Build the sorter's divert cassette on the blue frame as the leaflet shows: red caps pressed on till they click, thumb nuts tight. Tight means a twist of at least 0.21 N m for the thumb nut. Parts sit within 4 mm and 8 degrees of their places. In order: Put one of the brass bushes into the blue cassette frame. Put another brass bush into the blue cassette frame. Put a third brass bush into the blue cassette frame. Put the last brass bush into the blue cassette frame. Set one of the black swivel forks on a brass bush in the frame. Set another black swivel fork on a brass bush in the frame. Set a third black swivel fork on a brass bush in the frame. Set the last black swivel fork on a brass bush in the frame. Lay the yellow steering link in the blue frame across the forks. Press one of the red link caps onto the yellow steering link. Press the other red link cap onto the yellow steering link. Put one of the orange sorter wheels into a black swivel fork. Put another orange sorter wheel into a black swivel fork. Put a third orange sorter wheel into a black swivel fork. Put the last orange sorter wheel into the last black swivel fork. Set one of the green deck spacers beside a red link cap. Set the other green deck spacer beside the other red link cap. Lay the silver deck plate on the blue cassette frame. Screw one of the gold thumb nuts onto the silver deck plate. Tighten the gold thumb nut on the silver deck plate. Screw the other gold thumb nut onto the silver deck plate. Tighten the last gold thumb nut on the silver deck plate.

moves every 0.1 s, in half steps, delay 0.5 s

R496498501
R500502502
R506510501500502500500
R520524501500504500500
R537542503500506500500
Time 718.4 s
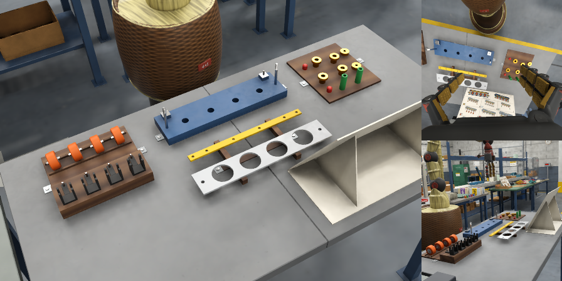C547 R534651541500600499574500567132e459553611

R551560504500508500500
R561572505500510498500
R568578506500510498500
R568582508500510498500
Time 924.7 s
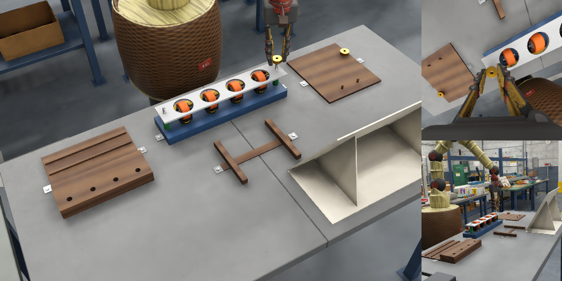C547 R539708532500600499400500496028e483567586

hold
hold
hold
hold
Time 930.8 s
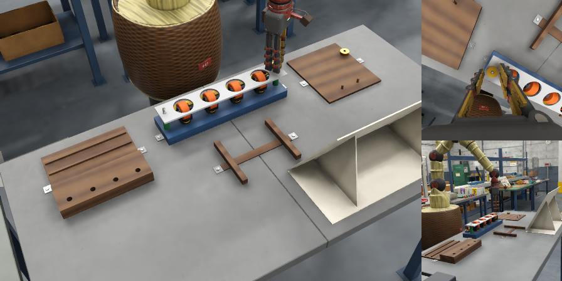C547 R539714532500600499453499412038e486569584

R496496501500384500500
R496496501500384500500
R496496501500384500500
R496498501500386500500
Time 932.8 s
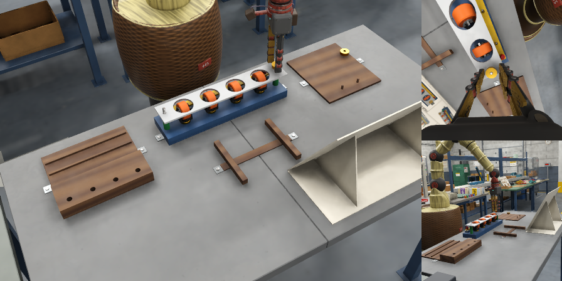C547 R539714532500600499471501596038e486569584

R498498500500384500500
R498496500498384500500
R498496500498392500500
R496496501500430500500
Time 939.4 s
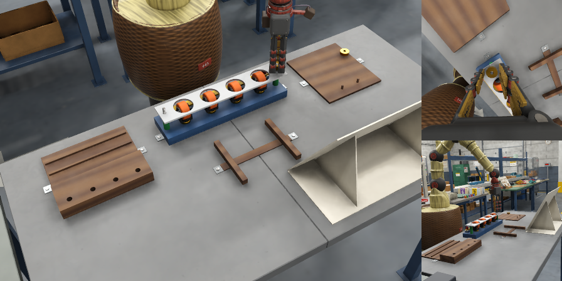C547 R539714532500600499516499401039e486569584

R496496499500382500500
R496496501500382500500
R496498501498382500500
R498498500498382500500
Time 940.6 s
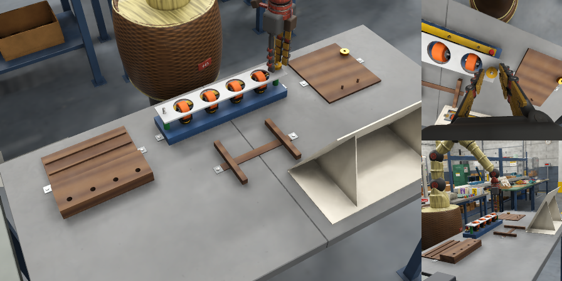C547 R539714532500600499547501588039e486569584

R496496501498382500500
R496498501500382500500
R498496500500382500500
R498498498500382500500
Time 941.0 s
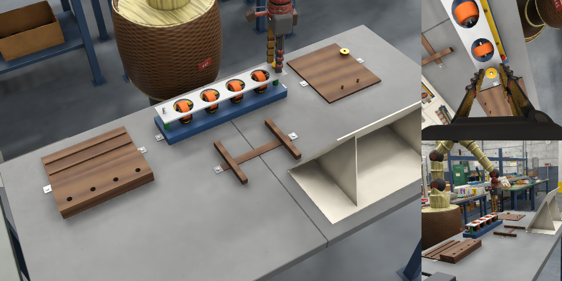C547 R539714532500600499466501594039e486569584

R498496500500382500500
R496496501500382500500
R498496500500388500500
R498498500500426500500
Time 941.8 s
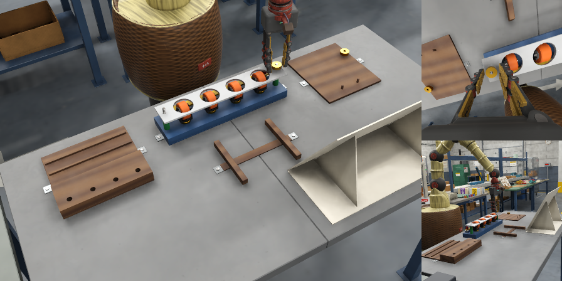C547 R539714532500600499409500459039e486569584

hold
R498496500500500498479
hold
R496498501500500500500
R496498501
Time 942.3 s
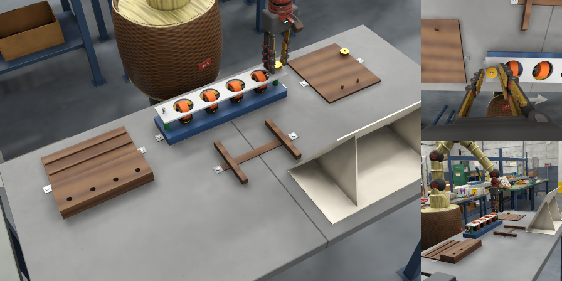C547 R539714532500600499415500447039e486569584

hold
hold
hold
hold
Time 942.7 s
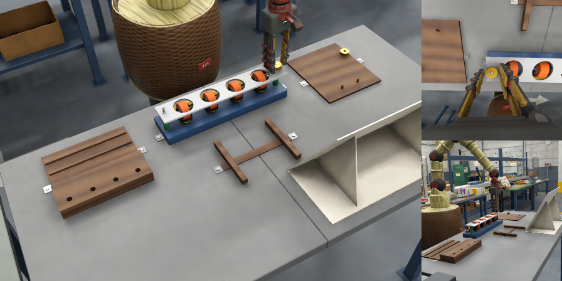C547 R539714532501600499415500447035e486569584

R496496499500502500500
R496498499500516500500
R496498499500534500500
R496498499500568500500
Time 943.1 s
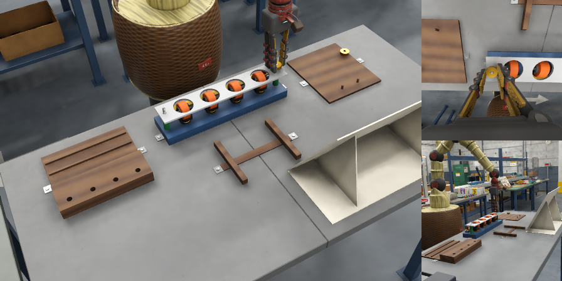C547 R539714532500600499415500448027e486569584

R496498499500598500500
R496498499500614500500
R496498499500616498500
R494498499500616498500
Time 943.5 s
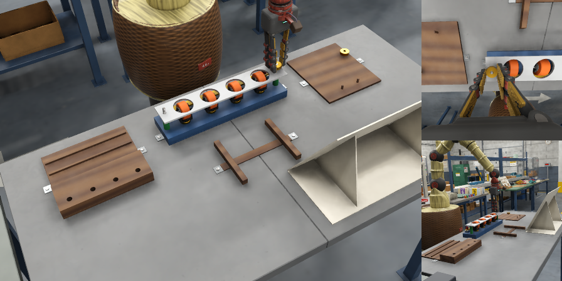C547 R539714532500600499410500457027e486569584

R494498499500618500500
R494498499500618500500
R494498499500616500500
R494498501500616500500
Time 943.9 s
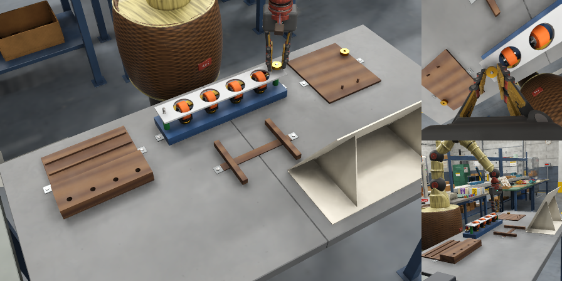C547 R539714532500600499404501528027e486569584

R492498501500618500500
R492498501500618500500
R492498501500618500500
R492498503500616500500
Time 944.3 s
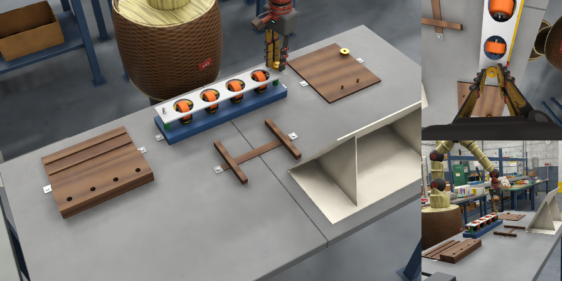C547 R539714532501600499454501589027e486569584

R492498503500616500500
R494498503502618500500
R494498503502618500500
R494498503502616500500
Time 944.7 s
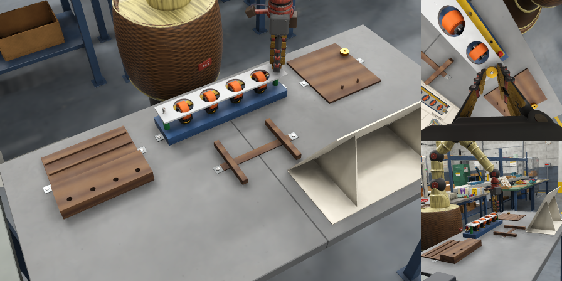C547 R539714532501600499533501594027e486569584

R494498503502616498500
R494498503502618498500
R496498503500618498500
R496496503500618500500
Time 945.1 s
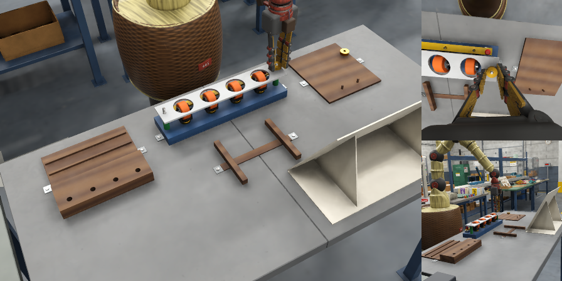C547 R539714531500600498591500541027e486569584

R496496503500616498500
R496496503500616498500
R498496502500616498500
R498496502500616498500
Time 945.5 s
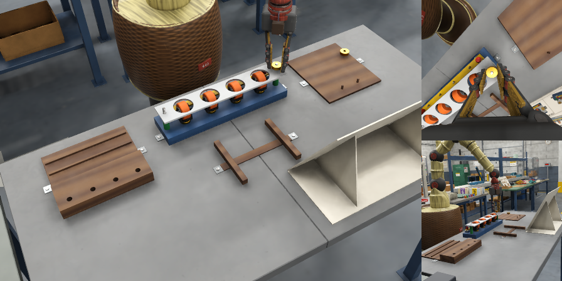C547 R539714531500600499592499462027e486569584

R498496502500616498500
R498496500500616498500
R498496500500608498500
R498496500500572498500
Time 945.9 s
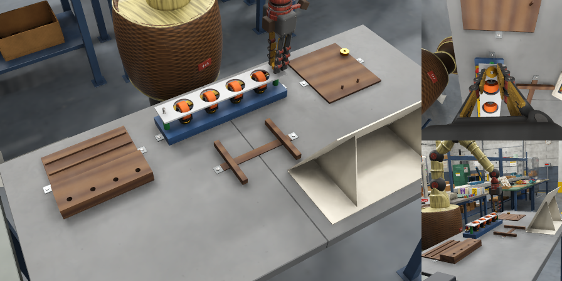C547 R538714532500600499536499407027e486569584

hold
hold
hold
R498496498500500500511
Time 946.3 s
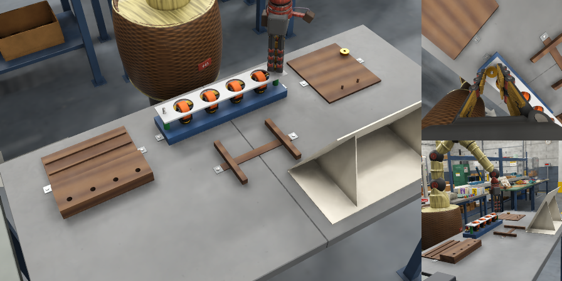C547 R539714532500600499458499409027e486569584

hold
hold
hold
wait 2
R496498503500474500500
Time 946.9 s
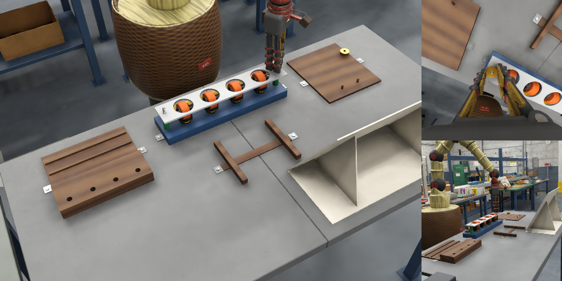C547 R539714532500600499447499415027e486569584

R496498503500430500500
R496496501500396500500
R498496500500384500500
R498496500500382500500
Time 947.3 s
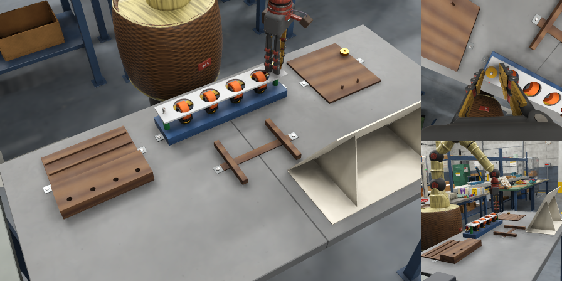C547 R539714532500600499447499415038e486569584

R498498500500382500500
R496498501500382500500
R496498501500382500500
R496496501500382500500
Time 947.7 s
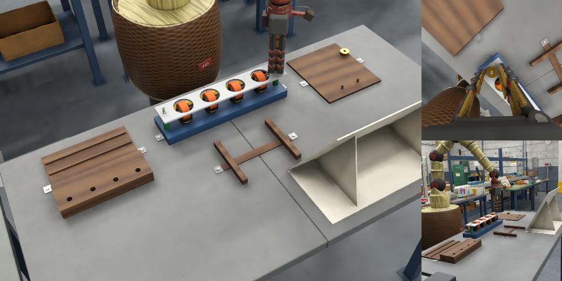C547 R539714532500600499505499400038e486569584

R498496500500380502500
R498496500500380502500
R498498500500382500500
R496498499500382500500
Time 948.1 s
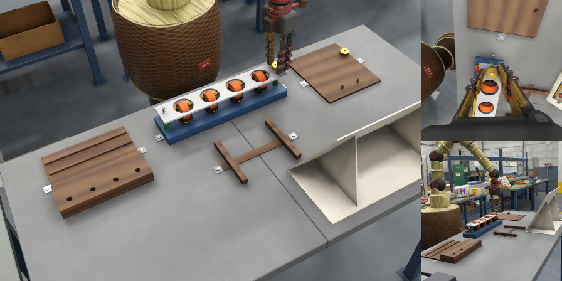C547 R539714532501600499577499436038e486569584

R496496499500382500500
R496496501500382500500
R498496500500382500500
R498498500500382500500
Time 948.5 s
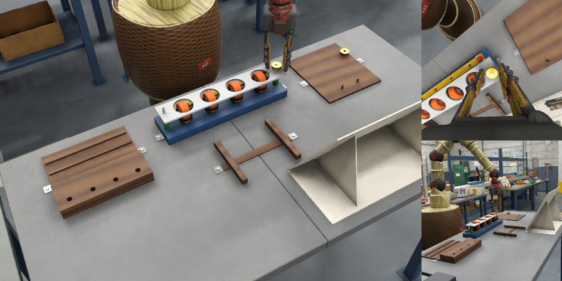C547 R539714532500600499600500505038e486569584

R498498500500382500500
R496498501498380500500
R496496501498380500500
R498496500500382500500
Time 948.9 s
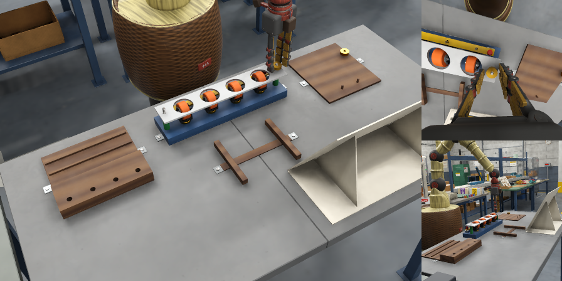C547 R538714532500600499556500583038e486569584

R498496500500382500500
R498498500500382500500
R496496501500382500500
R496496501500382500500
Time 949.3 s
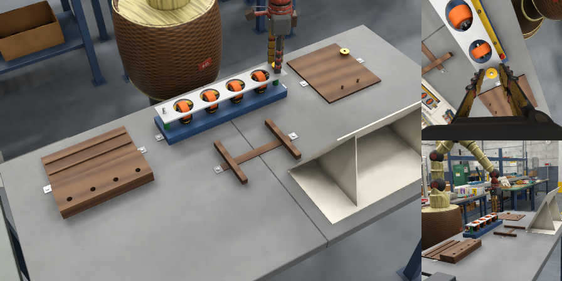C547 R539714532500600499486501599038e486569584

R496496501500382500500
R498498500498382500500
R498498500498382500500
R498498500500406500500
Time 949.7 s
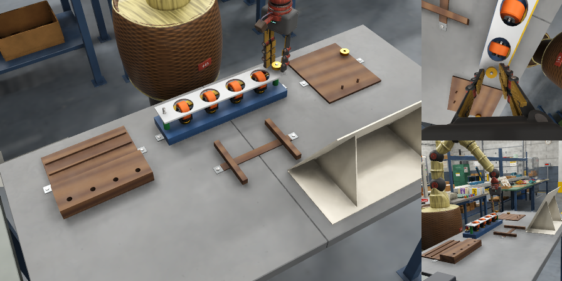C547 R539714532500600499412501548038e486569584

R496496501500450500500
hold
hold
hold
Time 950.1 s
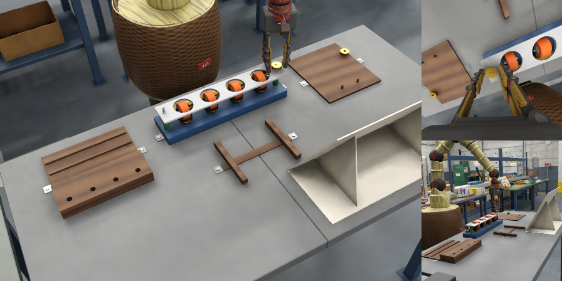C547 R539714532500600499405500468038e486569584

R498498500500500500479
hold
hold
hold
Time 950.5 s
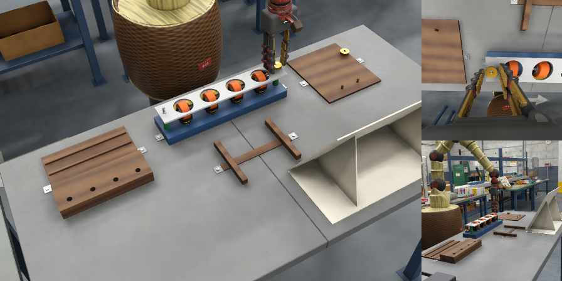C547 R538714532500600499415500448038e486569584

hold
hold
hold
hold
R496496499500502500500
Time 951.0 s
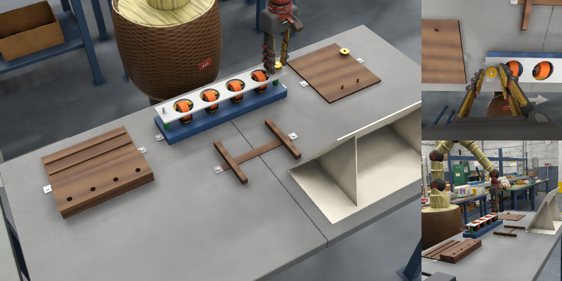C547 R539714532500600499415500448032e486569584

R496498499500516500500
R496498499500536500500
R496498499500568500500
R496498499500596500500
